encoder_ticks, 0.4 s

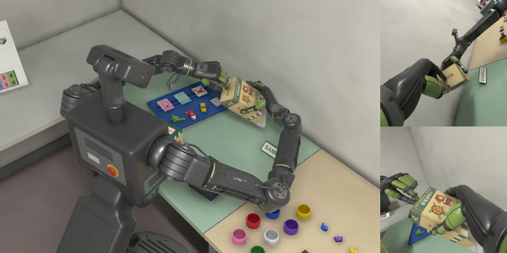R joints 45 50 -39 87 141 -48 -21, 526 -152 228, -16 91 -38, 83 33 45, 96, tips 14 -11 123, 21 105 124, 3 101 126, -12 100 122, -28 105 102. L joints 65 24 -54 115 52 -54 5, 480 -79 269, 45 -39 -80, -23 82 -53, 5, tips 16 -31 124, 16 -59 124, 7 -43 73, -10 -40 65, -22 -39 58. Torso joints 364. Base. Camera -682 -845 1396, 57 45 -69, 61 -79 -2
2558,2621,1601,3032,3649,1499,1807,96,14,-11,123,21,105,124,3,101,126,-12,100,122,-28,105,102,2786,2326,1433,3353,2641,1439,2110,5,16,-31,124,16,-59,124,7,-43,73,-10,-40,65,-22,-39,58,364,0,0,2048

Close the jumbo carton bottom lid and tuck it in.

2558,2621,1600,3034,3649,1500,1809,84,17,2,126,21,93,127,4,98,126,-12,98,123,-28,105,102,2782,2318,1428,3342,2634,1446,2105,9,16,-28,125,15,-62,126,7,-43,73,-10,-40,65,-21,-39,58,364,0,0,2048
